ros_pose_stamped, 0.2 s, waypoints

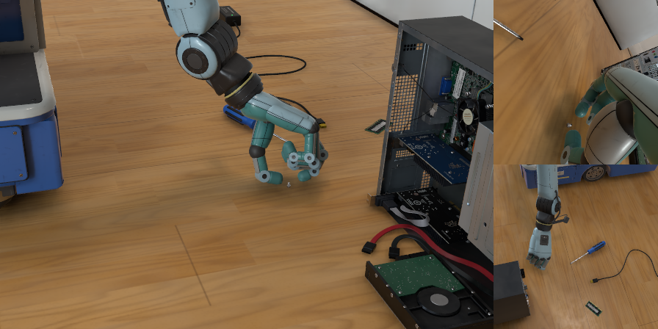R 377 632 8, 35 -1 -94, 11 99 3, 12, tips 21 35 128, 21 77 129, 7 51 88, -12 48 78, -26 46 71. Camera 1283 236 573, -83 29 -47, 32 95 3
pose: {position: {x: 0.3770, y: 0.6324, z: 0.0083}, orientation: {x: 0.056, y: 0.982, z: 0.005, w: 0.178}}
gripper: {position: 0.0121}
thumb: {thumb_x: 0.0207, thumb_y: 0.0345, thumb_z: 0.1278}
index: {index_x: 0.0207, index_y: 0.0774, index_z: 0.1294}
middle: {middle_x: 0.0072, middle_y: 0.0514, middle_z: 0.0877}
ring: {ring_x: -0.0119, ring_y: 0.0480, ring_z: 0.0785}
little: {little_x: -0.0257, little_y: 0.0460, little_z: 0.0710}

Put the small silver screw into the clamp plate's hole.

pose: {position: {x: 0.3750, y: 0.6332, z: 0.0081}, orientation: {x: -0.011, y: 0.971, z: 0.012, w: 0.237}}
thumb: {thumb_x: 0.0208, thumb_y: 0.0344, thumb_z: 0.1282}
index: {index_x: 0.0207, index_y: 0.0770, index_z: 0.1292}
middle: {middle_x: 0.0072, middle_y: 0.0516, middle_z: 0.0880}
ring: {ring_x: -0.0120, ring_y: 0.0479, ring_z: 0.0785}
little: {little_x: -0.0253, little_y: 0.0461, little_z: 0.0707}
